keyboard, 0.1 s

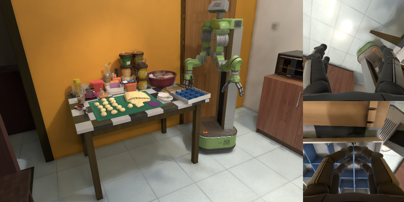R 342 705 1992, -1 100 -2, 85 2 53, 0, tips 18 -6 146, 18 7 146, -18 7 146, -18 -6 146. L 633 617 1593, 0 100 0, -74 0 67, 126, tips 18 74 147, 18 -74 147, -18 -74 147, -18 74 147. Base. Camera 754, -2 39 92, 100 4 0

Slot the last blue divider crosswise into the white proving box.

R> f2
